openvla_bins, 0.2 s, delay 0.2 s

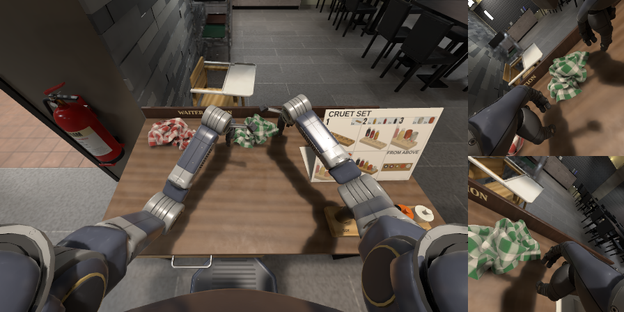R 208 -117 756, 0 59 81, 25 -78 57, 36, tips 15 22 124, 24 72 125, 6 72 125, -10 40 66, -22 39 60. L -18 -68 704, -1 59 81, -15 80 -58, 32, tips 15 -23 124, 23 -70 125, 6 -70 125, -10 -40 66, -21 -39 59. Base. Head 0 54. Camera 1452, 0 -58 -81

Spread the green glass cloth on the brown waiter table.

131 115 145 128 129 131 94 128 128 128 128 128 128 128 128 128 128 128 128 128 128 128 137 119 148 128 128 128 85 128 128 128 128 128 128 128 128 128 128 128 128 128 128 128 128 128 128 128 128
